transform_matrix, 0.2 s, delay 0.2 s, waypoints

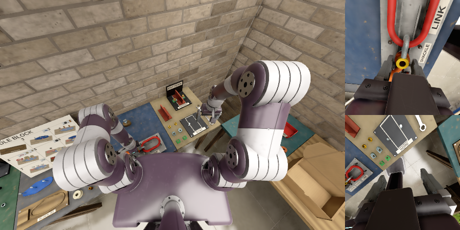R 356 -209 286, 0 0 -100, 0 -100 0, 94. L 238 254 57, -1 0 -100, -89 -45 1, 51. Base. Camera 10 -1 883, 53 -1 -85, -2 -100 0
right matrix: 1.000 0.001 -0.002 0.356 0.001 -1.000 0.001 -0.209 -0.002 -0.001 -1.000 0.286; gripper: 0.094
left matrix: 0.454 -0.891 -0.009 0.238 -0.891 -0.454 -0.001 0.254 -0.003 0.008 -1.000 0.057; gripper: 0.051
base: 0.000 0.000 0.000

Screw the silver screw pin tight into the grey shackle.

right matrix: 1.000 0.001 -0.001 0.357 0.001 -1.000 0.001 -0.209 -0.001 -0.001 -1.000 0.286
left matrix: 0.463 -0.886 -0.011 0.238 -0.886 -0.463 0.002 0.254 -0.007 0.009 -1.000 0.057
base: 0.000 0.000 -0.001
